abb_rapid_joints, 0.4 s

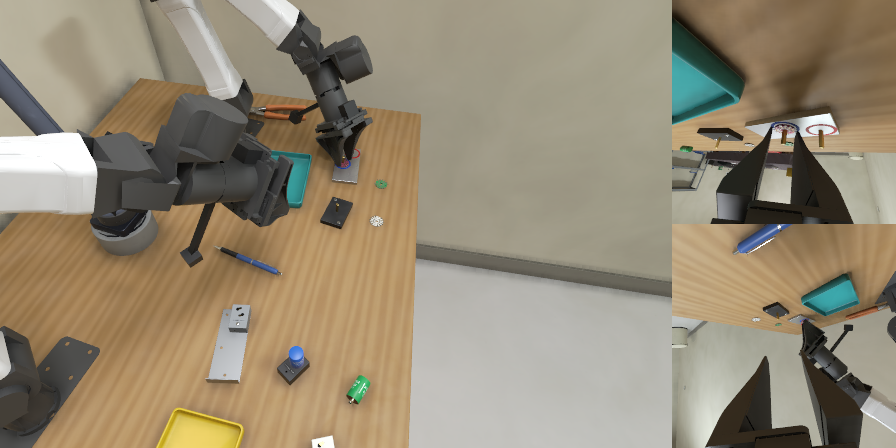R joints 54 -6 122 10 80 -8, 278 48 136, 32 75 -58, -93 38 -1, 41. L joints -13 -18 147 22 66 -37, 316 315 22, 52 -29 -80, 49 87 1, 29. Camera 479 -326 597, -16 62 -77, 95 30 4
T_ROB_R: MoveAbsJ [54.4,-6.1,122.2,9.7,79.5,-8.2], vmax, fine, tool0;
T_ROB_R: g_MoveTo 41.3;
T_ROB_L: MoveAbsJ [-13.3,-18.0,146.8,22.2,66.3,-36.8], vmax, fine, tool0;
T_ROB_L: g_MoveTo 29.2;

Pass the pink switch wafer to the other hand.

T_ROB_L: MoveAbsJ [-13.3,-18.3,144.1,26.3,66.3,-36.8], vmax, fine, tool0;
T_ROB_L: g_MoveTo 27.0;
